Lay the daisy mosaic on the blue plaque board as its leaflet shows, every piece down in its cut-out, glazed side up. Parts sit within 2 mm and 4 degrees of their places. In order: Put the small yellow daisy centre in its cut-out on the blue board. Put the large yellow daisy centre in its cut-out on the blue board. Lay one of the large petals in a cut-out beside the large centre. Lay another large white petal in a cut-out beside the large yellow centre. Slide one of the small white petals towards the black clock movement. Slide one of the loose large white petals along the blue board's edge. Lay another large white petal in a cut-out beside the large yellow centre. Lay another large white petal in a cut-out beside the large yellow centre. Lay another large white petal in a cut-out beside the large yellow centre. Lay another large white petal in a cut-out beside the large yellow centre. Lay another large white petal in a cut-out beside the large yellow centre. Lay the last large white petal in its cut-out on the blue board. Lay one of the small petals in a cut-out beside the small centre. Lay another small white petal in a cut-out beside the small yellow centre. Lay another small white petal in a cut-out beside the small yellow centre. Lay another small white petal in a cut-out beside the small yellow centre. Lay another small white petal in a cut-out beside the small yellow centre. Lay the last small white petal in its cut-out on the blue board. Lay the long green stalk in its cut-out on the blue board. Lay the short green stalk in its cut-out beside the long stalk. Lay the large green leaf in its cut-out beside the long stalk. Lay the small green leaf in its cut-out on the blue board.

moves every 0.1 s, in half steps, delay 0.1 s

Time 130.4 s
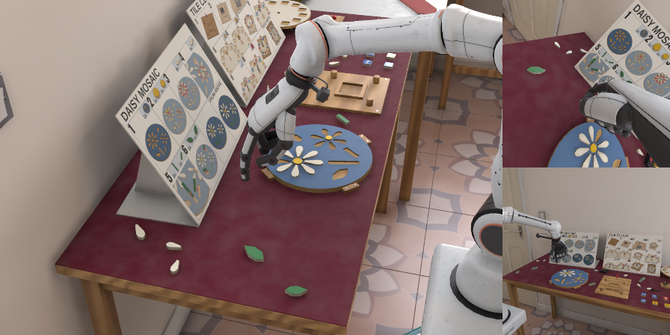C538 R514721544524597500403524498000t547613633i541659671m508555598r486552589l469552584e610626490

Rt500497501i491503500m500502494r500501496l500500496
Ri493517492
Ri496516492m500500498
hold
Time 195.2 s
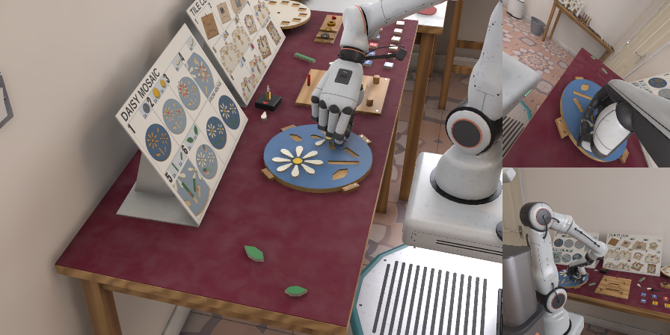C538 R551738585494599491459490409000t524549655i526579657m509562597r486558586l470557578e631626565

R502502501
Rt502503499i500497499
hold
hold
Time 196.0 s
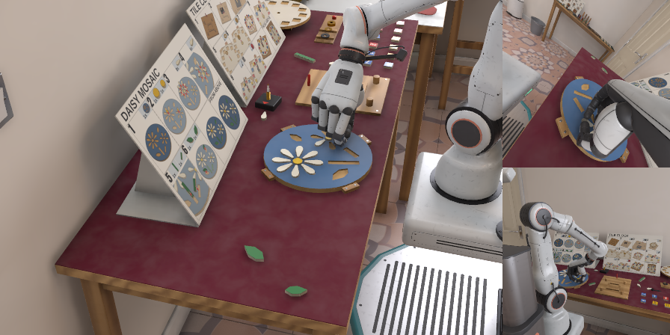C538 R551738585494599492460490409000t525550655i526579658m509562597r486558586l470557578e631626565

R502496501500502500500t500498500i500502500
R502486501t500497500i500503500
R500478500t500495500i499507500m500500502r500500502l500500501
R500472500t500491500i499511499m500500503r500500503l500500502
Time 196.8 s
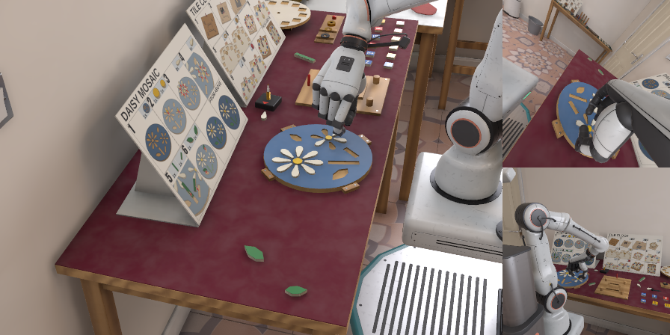C538 R551729589493599492457490410014t525541655i525592657m509561603r486557591l469557581e634626562

R512484590505524496500l500499502
R513494598504526493500
R512500600506528494500l501499501
R511500602506528494500r500501500l501499501
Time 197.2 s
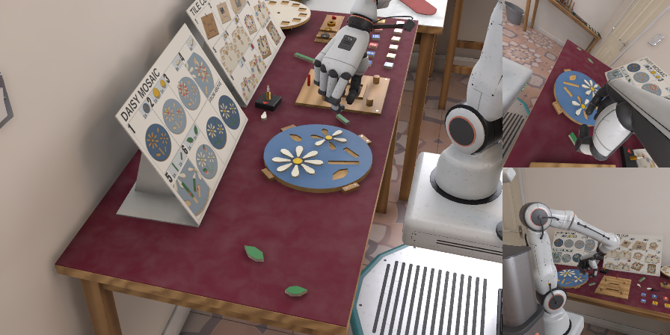C538 R554725608495600496441493419013t525542655i525592657m509562605r486556593l469556583e630626563

R512500600506526494500
R513500603506528494500
R514500601507528493500
R514500601507528493500
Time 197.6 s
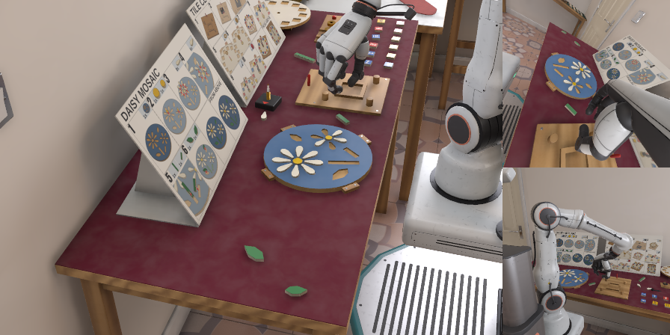C538 R556725630498600499426497433013t525542655i525592657m509562605r486557594l470556584e625625571

R512502600508526496500
R511500602508526496500
R513500603506528494500
R513500603504528493500
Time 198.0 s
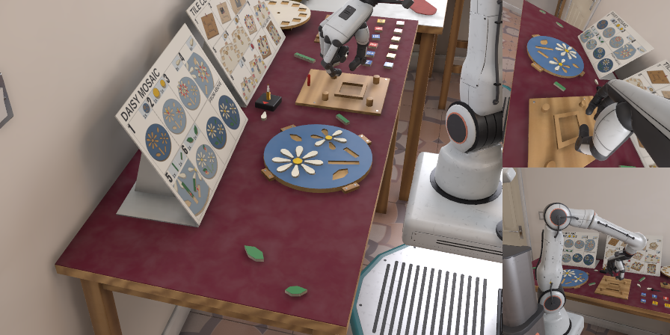C538 R559725652502600501414502449013t525542655i525592657m509562605r486557594l470555584e621626581

R512500600506528494500
R512500600506528494500
R513500603504528493500
R511504602504526493500
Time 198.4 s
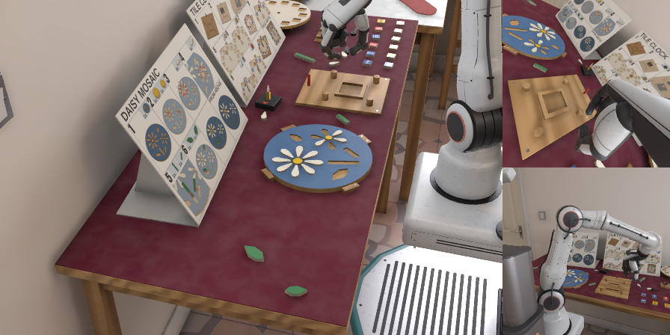C538 R562725674507600501405507469013t525542655i525592657m509562605r486557594l470555584e618629592

R512508597506526494500
R512518590506524494500
R509530576503520495500
R506542552504514498500
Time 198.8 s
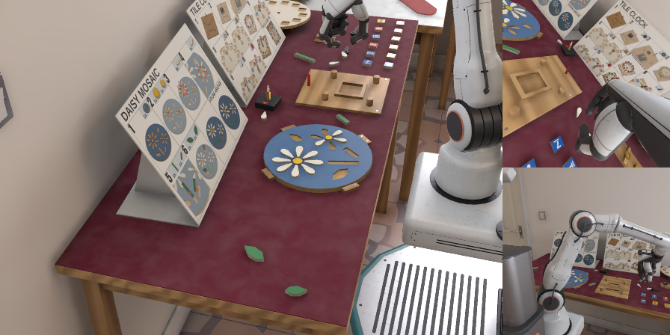C538 R564728694512599500402512486013t525542655i525592657m509562605r486557594l470555584e616634605

R504546529504508498500
R502536511
R501524503
R500512500
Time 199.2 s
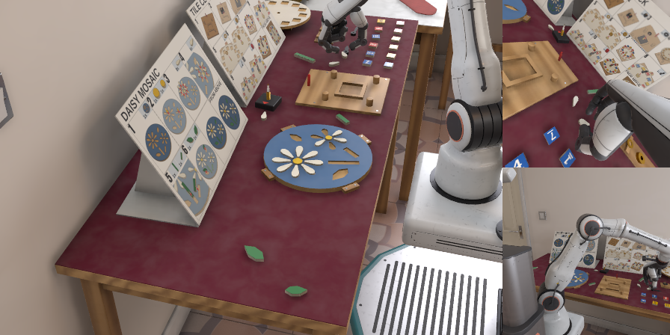C538 R565736700514599500401514492013t525542655i525592657m509562605r486557594l470555584e615638612

hold
hold
R499498497502502501500
hold
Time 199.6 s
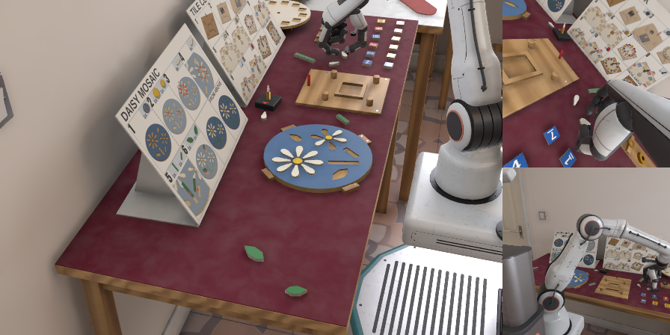C538 R565738700513599501401514492013t525542655i525592657m509562605r486557594l470555584e615638613

R501498498
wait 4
R499496497
R501496496
hold
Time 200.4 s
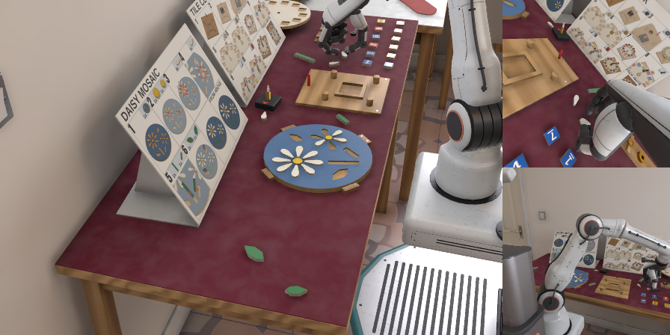C538 R565738700513599501401513493013t525542655i525592657m509562605r486557594l470555584e615637612

hold
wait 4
R501506498500498500500t500505500i501494500
R500512500
R500512500
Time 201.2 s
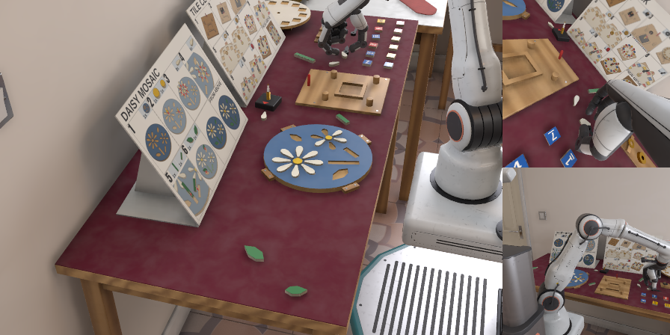C538 R565738699513599501401513492012t525543655i525591657m509562605r486557594l470555584e615637612

R501508498t500502500i500494500
Rt500502500i500494500
Rt499502500i500494500
Rt500503499i501494499
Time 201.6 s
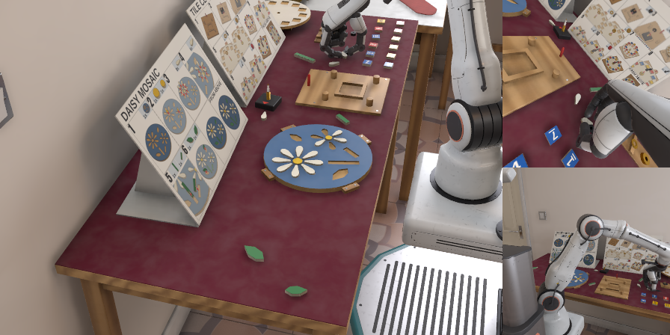C538 R565740700513599501401513492003t525548655i526582657m509562605r486557594l470555584e615638613

Rt500504499i501494499
Rt500504500i501494500
Rt500501499i500498499
R501498498t500502498i500498498m500500497r500500497l501500498
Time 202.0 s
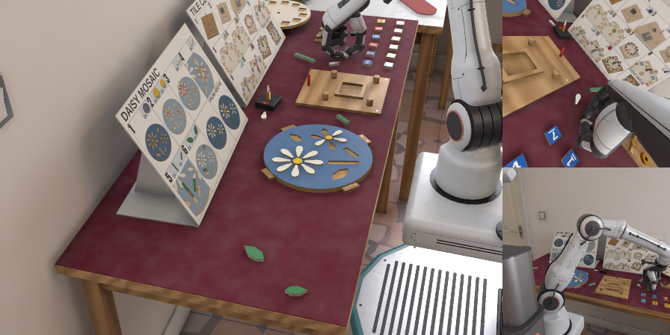C538 R565740700513599501401513492000t524549655i526579658m509562605r486557594l470555584e615638613

R501486498m500500496r500500496l501500496
R501470496500502500500m500500495r500500496
R497446486500508500500m500500496r500501496l500501497
R493434474500514500500
